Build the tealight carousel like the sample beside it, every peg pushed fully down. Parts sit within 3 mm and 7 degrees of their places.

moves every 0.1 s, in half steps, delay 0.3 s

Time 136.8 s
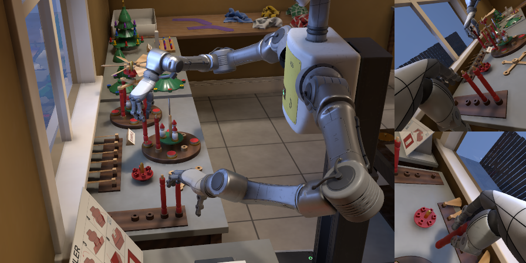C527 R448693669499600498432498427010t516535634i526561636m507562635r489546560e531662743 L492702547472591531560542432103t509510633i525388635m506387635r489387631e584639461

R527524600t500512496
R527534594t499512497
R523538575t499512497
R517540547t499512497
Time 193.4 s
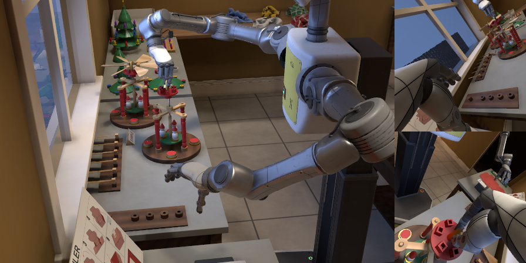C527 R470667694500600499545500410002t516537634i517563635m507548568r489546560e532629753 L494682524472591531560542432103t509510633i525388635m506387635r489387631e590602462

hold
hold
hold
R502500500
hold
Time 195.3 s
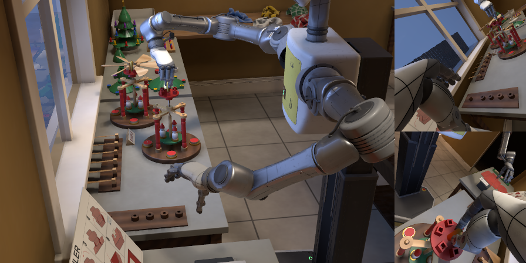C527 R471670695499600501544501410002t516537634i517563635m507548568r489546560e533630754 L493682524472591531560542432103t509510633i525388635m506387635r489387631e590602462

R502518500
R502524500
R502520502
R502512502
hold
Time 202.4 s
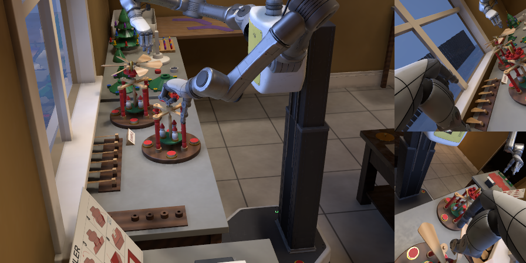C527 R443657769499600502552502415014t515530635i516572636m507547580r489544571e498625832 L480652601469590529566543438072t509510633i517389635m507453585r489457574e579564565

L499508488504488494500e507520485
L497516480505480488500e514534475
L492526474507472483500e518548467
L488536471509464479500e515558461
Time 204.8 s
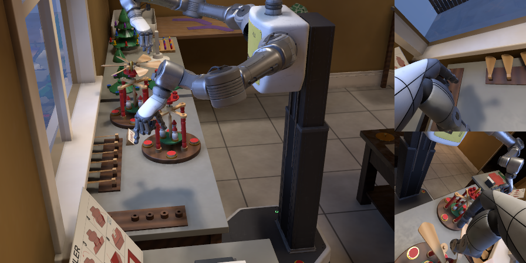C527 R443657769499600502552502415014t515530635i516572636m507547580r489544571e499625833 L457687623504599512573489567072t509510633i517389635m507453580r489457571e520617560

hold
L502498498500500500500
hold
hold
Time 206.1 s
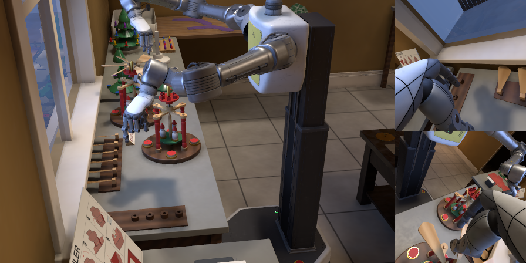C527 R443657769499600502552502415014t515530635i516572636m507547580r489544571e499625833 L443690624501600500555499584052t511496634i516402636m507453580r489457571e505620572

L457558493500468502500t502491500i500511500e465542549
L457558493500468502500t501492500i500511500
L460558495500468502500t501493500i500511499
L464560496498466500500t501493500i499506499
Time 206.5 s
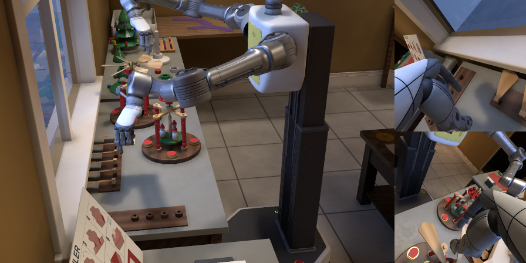C527 R443657769499600502552502415014t515530635i516572636m507547580r489544571e499624833 L434701623500600500533500594032t513483634i516416636m507453580r489457571e497628581

L468562496498468500500i500503500
L474564496500470502500t500499499i501505499m500499499r500500499
L480562495500472504500t500501500i500500501m500499500r501500500
L488552497500480502500t500498500i499502500
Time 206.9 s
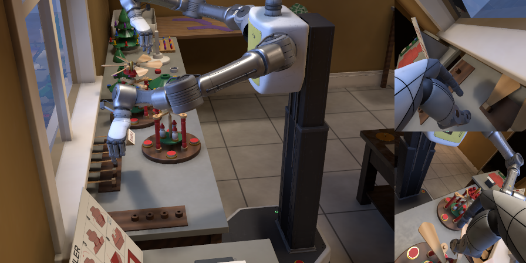C527 R443657769499600502552502415014t515530635i516572636m507547580r489544571e499625833 L425714622501600500510500599016t515473634i516428635m507454580r489457571e491637591

L494540498500486502500m500500501r500500501
L498522498t501496501i500502500
Lt500498500i501504499
Lt500493498i501509497m500500497r500500497
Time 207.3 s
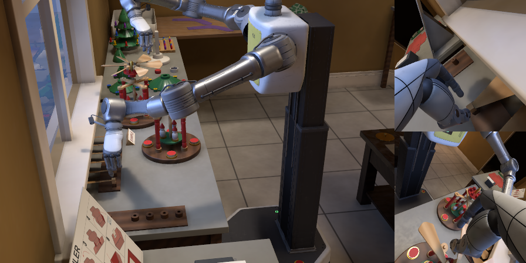C527 R443657769499600502552502415014t515530635i516572636m507547580r489544571e499625833 L420727622501600500491500600014t515472634i516429636m507453580r490457571e488647601

Lt500499500i500501500m499500500r500500499
Li499496501m500500501r500500501
Lr500500502
Lr500500501
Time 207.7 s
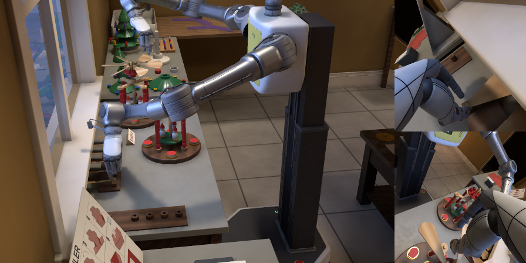C527 R443657769499600501552502415014t515530635i516572636m507547580r489544571e499625833 L419730622500600500488500599007t516467634i517435634m507453580r489457571e488649603

hold
L502498498
hold
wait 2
L506510500500500498500e499504512
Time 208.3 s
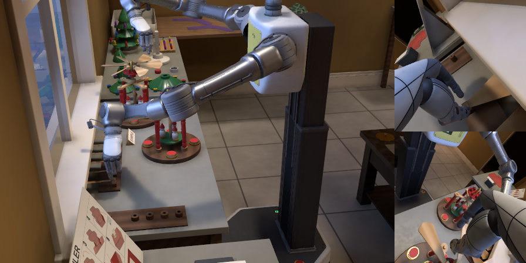C527 R443657769499600501552502415014t515530635i516572636m507547580r489544571e499625833 L419730622500600500488500599009t516468634i516431635m507453581r489457572e488649603

L510520499e495508516
L508524499
L506520500
L502512498
hold
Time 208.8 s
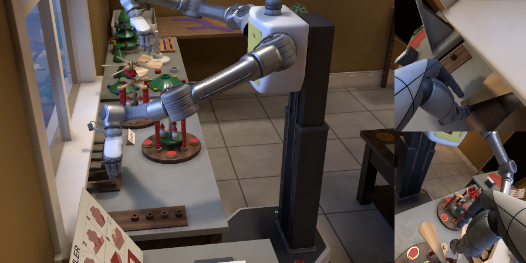C527 R443657769499600501552502415014t515530635i516572636m507547580r489544571e499625833 L420732622501600500488500599009t516468634i516431635m507453581r489457572e488649604

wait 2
Lt500496500i500503500
Lt501495500i501504500
Lt501495500i501504500
Lt501495500i501504500
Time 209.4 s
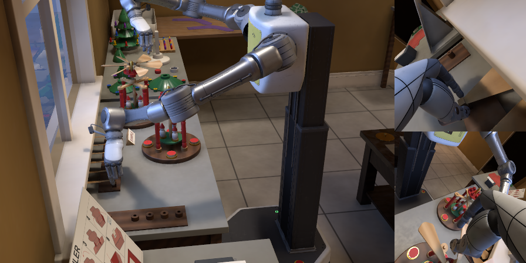C527 R443657769499600501552502415014t515530635i516572636m507547580r489544571e499625833 L420735622501600500488500599009t516468634i516431635m507453581r489457572e488651604

Lt500501500i500504500
Li500502500
Lt501494498i500503498m500500499r500500499
Lt502488497i501506498m500500497r500500497
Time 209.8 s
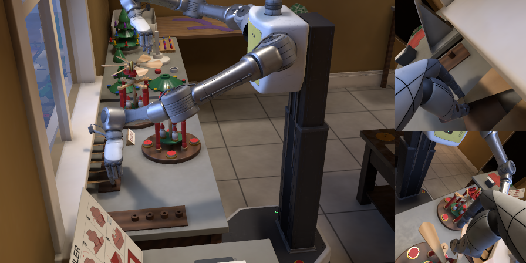C527 R443657769499600501552502415014t515530635i516572636m507547580r489544571e499625833 L420735622501600500488500599003t516464635i517435635m507453581r489457572e488651604

L504498500t501485496i501509497m500500496
Lt501487496r500500497
L504492498t501489496i502511496m500500497r500500497
L502484498t501489496m500500497r500500497
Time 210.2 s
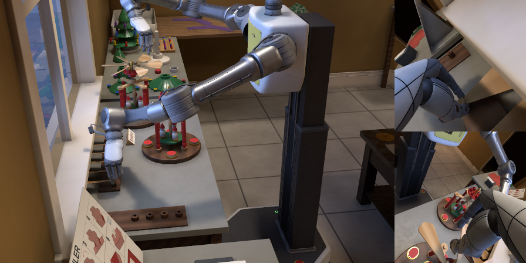C527 R443657769499600501552502415014t515530635i516572636m507547580r489544571e499625833 L420735622501600500488500599002t516463634i517437635m507453579r489457570e488651604

L502476498t501489497m500500497r500500497
L502476500t501488497i501510497m500500497r500499497
L502480500t501488497m500500497r500499497
L502488500t501488496m500500497r500499497
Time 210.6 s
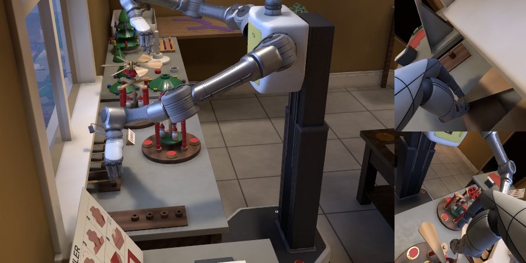C527 R443657769499600501552502415014t515530635i516572636m507547580r489544571e499625833 L420734622501600500488500599001t516462634i517437635m507452575r489456566e488650604

Lt501489496m500500497
L504498498t501489496m500500497r500499498
Lt500489497i502511496m500499497
Lt500489497r500498499
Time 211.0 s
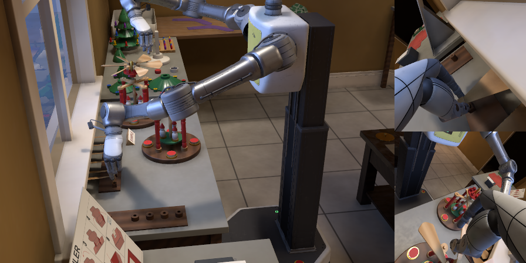C527 R443657769499600501552502415014t515530635i516572636m507547580r489544571e499625833 L420730622501600500488500599001t516462634i517437635m507452572r489455563e488648603

Lt500489497
L514494501t500489497
L536486504t500488497
L554470504500508500500t500488497
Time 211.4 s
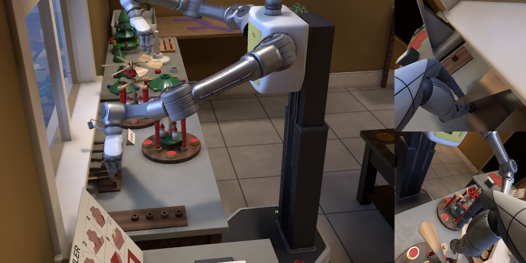C527 R443657769499600501552502415014t515530635i516572636m507547580r489544571e499625833 L420730622501600500488500599002t516462634i517437635m507451568r489454561e488648603

L563450506500522500500t500488496e520464442
L553440506500532500500t500488496
L536446505502538498500t500489496
L524458504502540498500t500489496
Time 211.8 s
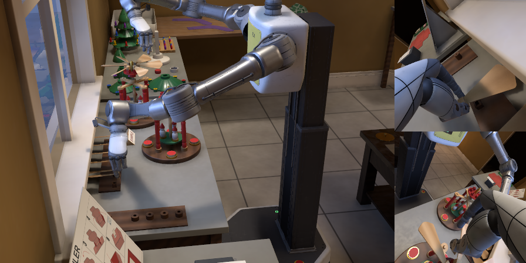C527 R443657769499600501552502415014t515530635i516572636m507547580r489544571e499625833 L426727623500600500490500600002t516462635i517437635m507451568r489453560e490647597

L518462505502540498500t500489496
L516464505502540500500t500489497
L516466505502540500500t500489497
L519466507500540500500t500489497e516468473
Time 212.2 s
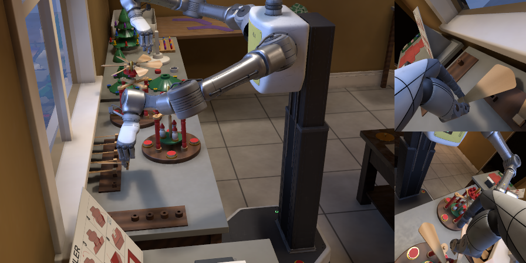C527 R443657769499600501552502415014t515530635i516572636m507547580r489544571e499625833 L434717624500600500515500599002t516462634i517437635m507451568r489453560e494639586

L519466509500538500500t500488497e516468475
L517466509502538500500t500488497e518472475
L517468509502540500500t500488496e520470473
L519470511502540500500t500488496
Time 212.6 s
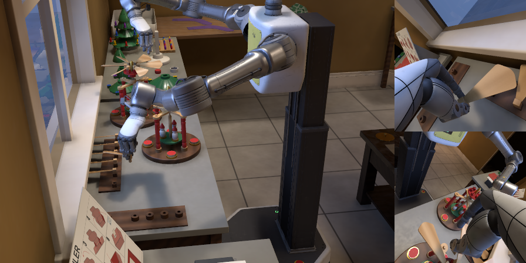C527 R443657769499600501552502415014t515530635i516572636m507547580r489544571e499625833 L437710626501600500543499590002t516462634i517437635m507451568r489453560e498633580

L519468513502540500500t500489496
L517468513502538500500t500489496
L517468513502538500500t500489496
L517468513502540500500t500489497
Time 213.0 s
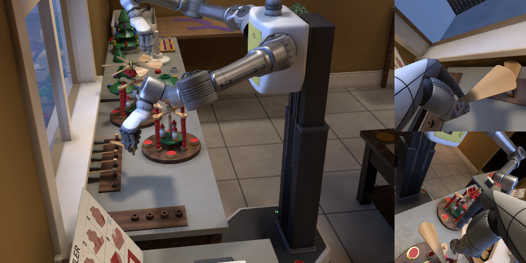C527 R443658769499600501552502415014t515530635i516572636m507547580r489544571e499625833 L440704628501600501566499575001t516462634i517437635m507451568r489453560e502626574

L515470515502540500500t500489497
L515470517502540500500t500489497e523476478
L517470519502540500500t500488497e521472483
L517470519502540500500t500488497
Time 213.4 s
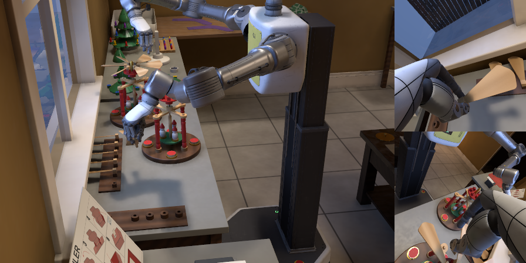C527 R443657769499600501552502415014t515530635i516572636m507547580r489544571e499625833 L443697631501600501584498553002t516462634i517437635m507451568r489453560e507622569

L517472519504538500500t500488496
L515474521504538500500t500489496
L516472523502540500500t500489496
L516472523502540500500t500489497
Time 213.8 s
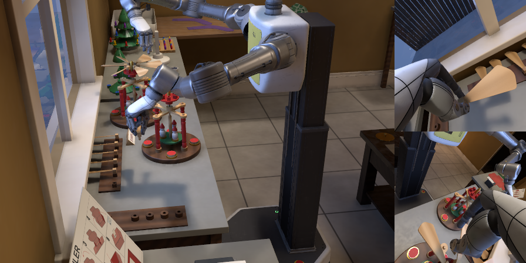C527 R443657769499600501552502415014t515530635i516572636m507547580r489544571e499624833 L446691635502600501596498527002t516462635i517437635m507451568r489453560e512616565

L516474523502540500500t500489497
L516476525504538500500t500489497e512476495
L516474527504540502500t500488496
L516474527502540502500t500488496
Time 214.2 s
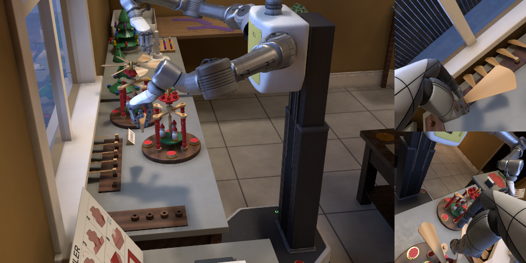C527 R443657769499600501552502415014t515530635i516572636m507547580r489544571e499624833 L449686640502600502600498499002t516462634i517437635m507451568r489453560e516612562

L516474527502540500500t500488496
L516478527502538500500t499489497
L516478529502540500500t499489497
L516478531502540500500t499489497
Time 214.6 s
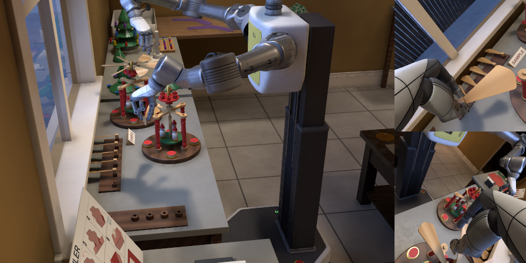C527 R443657769499600501552502415014t515530635i516572636m507547580r489544571e499625833 L452681645502600503596499471002t516462634i517437635m507451568r489453560e519608561

L516478531502540500500t499488496
L516480531504538500500t499488496e489466517
L516480531504538500500t499488496e487464519
L516480533502540500500t499489496
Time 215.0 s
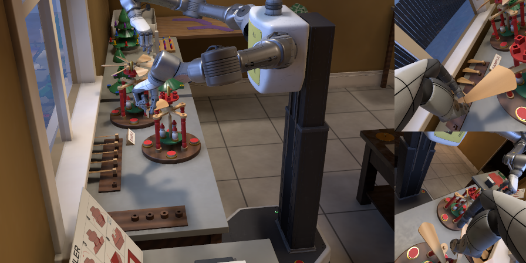C527 R443657769499600502552502415014t515530635i516572636m507547580r489544571e499625833 L455677652503600502584499446002t516462635i517437635m507451568r489453560e519603562

L518482533502540500500t499489496
L518482533502540500500t499489497
L520484535502540500500t499489497
L520484535502540500500t499488497
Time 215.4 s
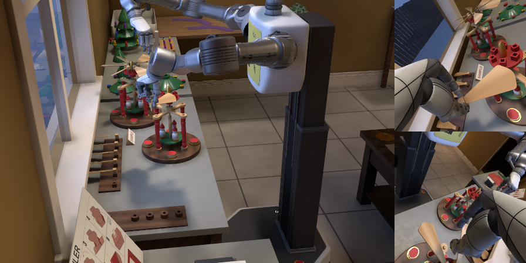C527 R443657769499600502552502415014t515530635i516572636m507547580r489544571e499625833 L458673658504600503566500425002t516462634i517437635m507451568r489453560e517596565

L520484535502540500500t499488497
L520486535500540500500t499488496
L522488535500540500500t499488496
L523490537502540500500t499488496
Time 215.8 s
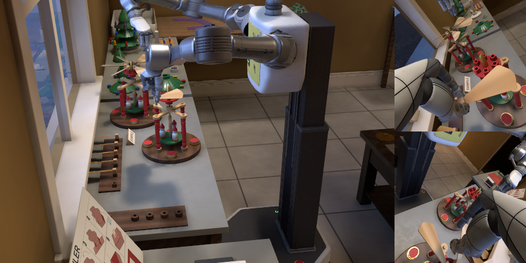C527 R443657769499600502552502415014t515530635i516572636m507547580r489544571e499625833 L461670665504600503542501409002t516462634i517437635m507451568r489453560e513590570

L525490536502540500500t499489496
L525492536502540502500t499489496e466520526
L525492536502540502500t499489496e466520528
L526496534502540500500t499488497e464522533
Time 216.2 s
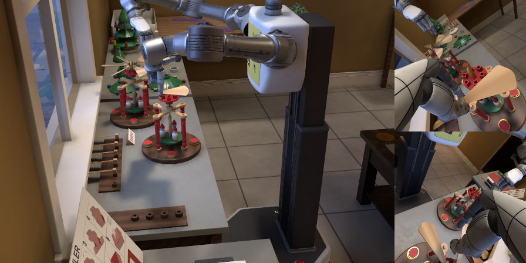C527 R443657769499600502552502415014t515530635i516572636m507547580r489544571e499625833 L465668673505600503515502401002t516462634i517437635m507451568r489453560e508592575

L526498534502538500500t499488497
L529500536502538500500t499488497
L533506540502538500500t499488496
L533514538502534500500t499488496
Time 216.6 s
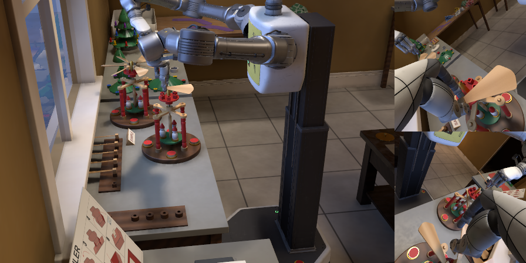C527 R443657769499600502552502415014t515530635i516572636m507547580r489544571e499625833 L469666681505600503486503401002t516462634i517437635m507451568r489453560e501595580

L528522530500526500500t499488496
L519522519500516500500t499489496
L511514507t499489496
L506504500t499489496
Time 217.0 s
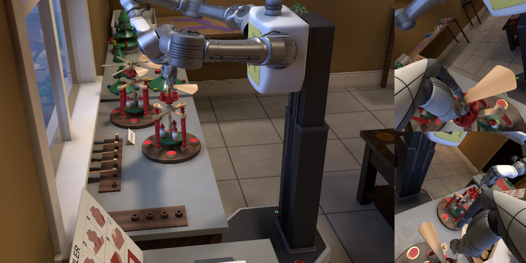C527 R443657769499600501552502415014t515530635i516572636m507547580r489544571e499625833 L475668689505600503461504408001t516462634i517437635m507451568r489453560e494600587

Lt499488497
Lt499488497
Lt499488497
Lt499488496
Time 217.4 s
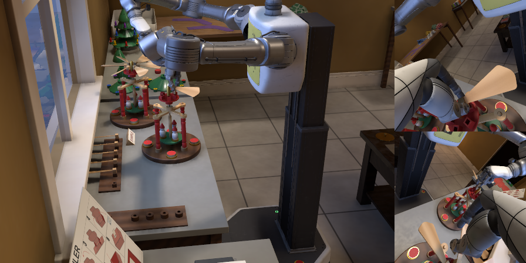C527 R443657769499600501552502415014t515530635i516572636m507547580r489544571e499625833 L477671691505600502454504411002t516462634i517437635m507451568r489453560e491603590

L502498500t499488496
L502500502496498500500t499488496
L502500502494496500500t499489496
L502500502492496501500t499489496e493484517
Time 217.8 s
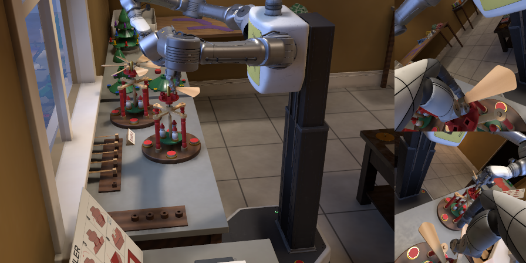C527 R443657769499600501552502415014t515530635i516572636m507547580r489544571e499625833 L477671691505600502455504411002t516462634i517437635m507451568r489453560e492603590

L504500502t499489496
L504502500498498502500t499488497
L504504498t499488497
L502506498t499488497
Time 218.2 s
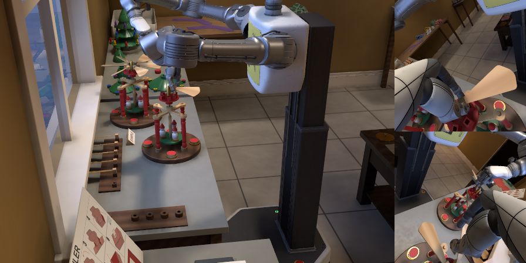C527 R443657769499600501552502415014t515530635i516572636m507547580r489544571e499625833 L477671692505600498456500410002t516462634i517437635m507451568r489453560e491601592

L502506498500500500500t499488496
Lt499488496
Lt498488496
Lt498489496
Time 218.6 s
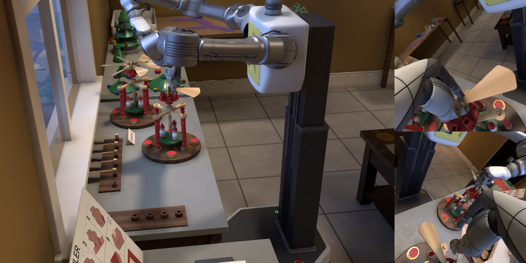C527 R443657769499600501552502415014t515530635i516572636m507547580r489544571e499625833 L477673692505600498457500410002t516462635i517437635m507451568r489453560e491600592

Lt498489496
Lt498489496
Lt498488497
Lt498488497
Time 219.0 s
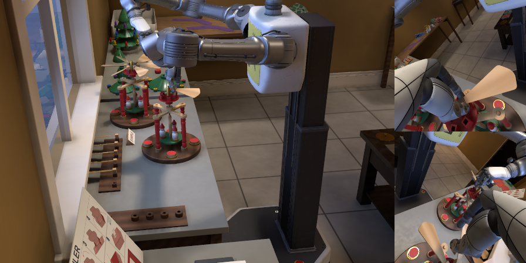C527 R443657769499600501552502415014t515530635i516572636m507547580r489544571e499625833 L477673692505600497457500410002t516462634i517437635m507451568r489453560e490600593

L502502498t498488497
L502508498502500500500t498488496
L504514498t498488496
L504514498502498498500t498488496
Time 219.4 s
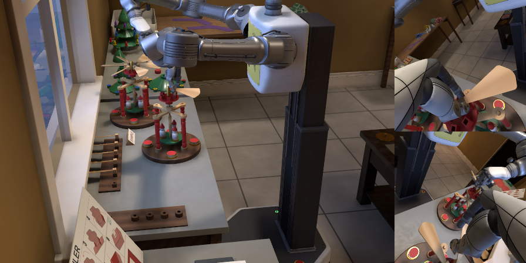C527 R443657769499600501552502415014t515530635i516572636m507547580r489544571e499625833 L477673692505600497457500410002t516462635i517437635m507451568r489453560e490600593

L504510498t498489496
Lt498489496
Lt498488496
L502500498t498488497
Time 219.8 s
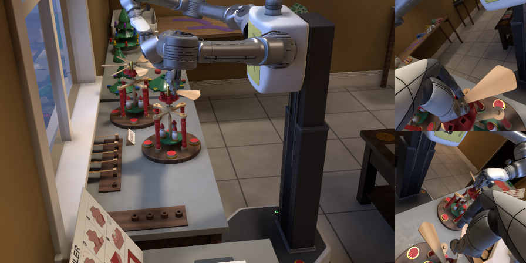C527 R443657769499600501552502415014t515530635i516572636m507547580r489544571e499625833 L477676692506600499458501409002t516462634i517437635m507451568r489453560e490602592

Lt498488497
Lt498488496
Lt498488496
R502488496500504500500t500502500i500499500 L504500498500500502500t499494498i501505498
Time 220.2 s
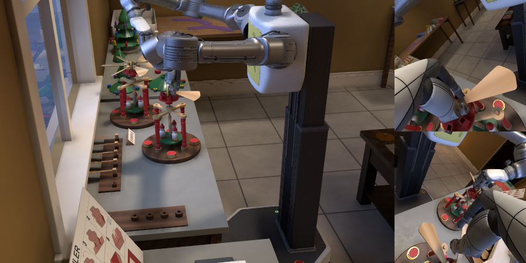C527 R443657769499600501552502415014t515530635i516572636m507547580r489544571e499625833 L477676692506600499458501409002t516462634i517437635m507451568r489453560e490603592

R502468494500512500500t501507499i501494499r500500499 L506498498t500500501i500501500
R501454488500522500500t501502500i500498500r500499500 L506498498498500504500t500501500i500499500
R501450482500532500500t500503499i500497499r500499500
R501452480500538500500t500498500i500501500r500500501 L504496498500500500500t500501500i500499500
R498456478500538500500i500501500 L502490498502500498500t500501500i500499500
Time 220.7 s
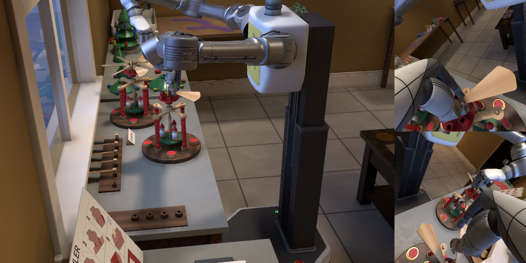C527 R443655769499600501549502413010t515532634i517570635m507547580r489544571e499623833 L477676692505600499458501409003t516463635i517436635m507451568r489453560e490603592

R498458476500538502500 L500478498502500498500t499504500i499496500
R498460474500540502500 L500464498
R498460474498540500500 L495454486500496500500i499498500m500500502r500502504e510478493
R498460472498540500500 L486450465500490500500m500502508r500501505e524472472
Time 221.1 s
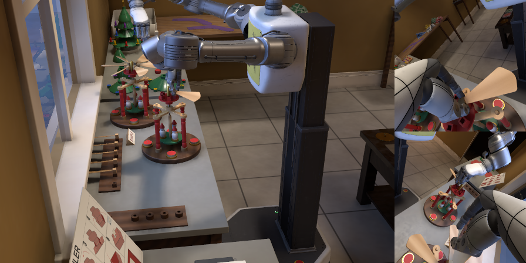C527 R442646765500600502526502403009t516533634i517568635m507547580r489543572e501619834 L478675692505600498458500409005t516465635i517435635m507451568r489453560e491602592

R498460472498540502500 L472450436500480500500m500501505r500501506e541474451
R498462468500540502500 L462458412500472502500m500501508r500501506e554480436
R498462468500538500500 L455464401500464502500e561484432
R496462468500538500500 L453468399500462502500m499500505r500502504e564486435
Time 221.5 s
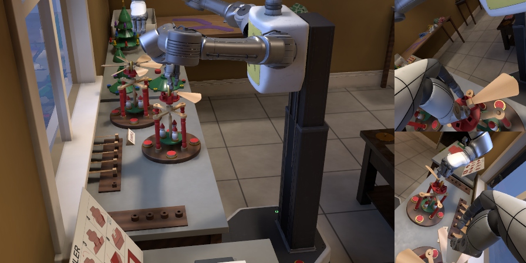C527 R441638761501600502498502400010t516532634i517569635m507547580r489543572e503614836 L476667689505600499461501408010t515468635i516431635m507452571r489455564e493598589

R496466470498540502500 L453470399500462502500r500501502e562486444
R496466470498540502500 L453472399498462502500m500500502e561490450
R498466470500540502500 L453472401498462502500m500500501e557488458
R498468466500538500500 L453474399498462502500e552492464
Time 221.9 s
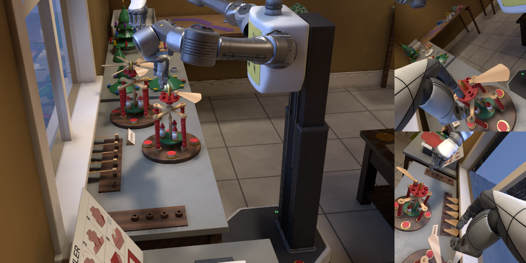C527 R440630754501600502471502404010t516532634i517569635m507547580r489543572e503609835 L467659670504600500483501401009t515468635i516431635m507453578r489456570e506594575

R496470464500540500500 L451474397498462504500e548492469
R495474462500540500500 L451478397498462504500e542494475
R495480460500540502500 L453482399498462502500
R495488458498538502500 L453488403498464502500
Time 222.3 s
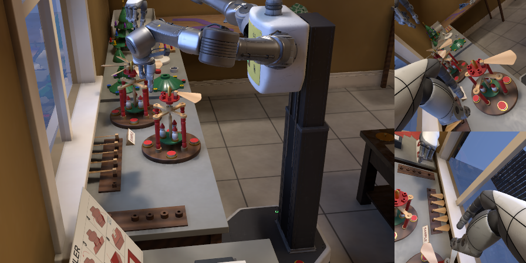C527 R439624748501600501445501417010t516532634i517569635m507547580r489543572e501606833 L457654650503600501510501401009t515468635i516431635m507453580r489457571e519591566

R495500458498538502500 L460498417496470502500
R495514462500540500500 L472510438498480502500
R496526468500540500500 L483512463498490502500
R496534476500540502500 L493506484
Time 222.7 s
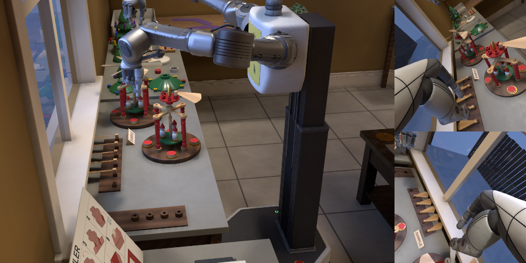C527 R437620740501600501424501435010t516532634i517569635m507547580r489543572e496603828 L446650629501600501536501407009t515468635i516431635m507453580r489457571e528591560

R499540482500538502500
R501542488500538500500
R501542490500540500500
R501542490500540502500
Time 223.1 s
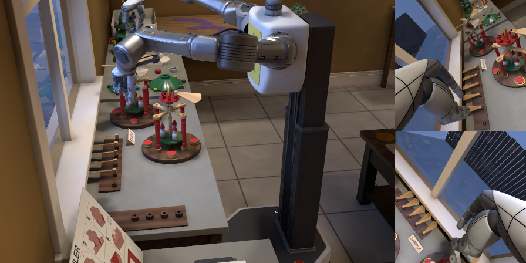C527 R436624733501600500409501459010t516532634i517569635m507547580r489543572e490604823 L442652619500600500545500411009t515468635i516432635m507453580r489457571e530592559

R501544492500540502500e474512470
R502544494500540500500
R502544496500538500500
R502548496500538500500e474520468
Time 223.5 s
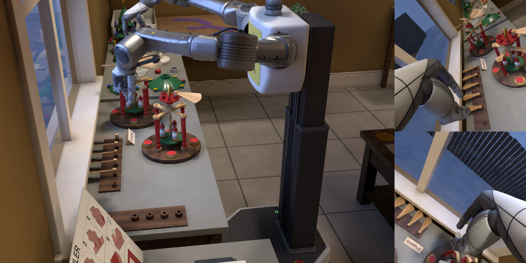C527 R435633730500600500401500486010t516532634i517569635m507547580r489543572e485607818 L442652620500600500545500411009t515468635i516432635m507453580r489457571e530592559

R502552498502538500500e478504471
R502554498502538500500e480494471
R504548500500534502500e484492473
R504538500500526502500e487496479
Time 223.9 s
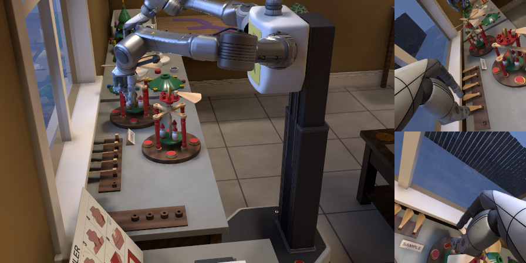C527 R435643729500600500401501514010t516532634i517569635m507547580r489543572e480610812 L442652619500600500545500411009t515468635i516432635m507453580r489457571e530592559

R504524500500516500500e491496487
R502510502
hold
hold
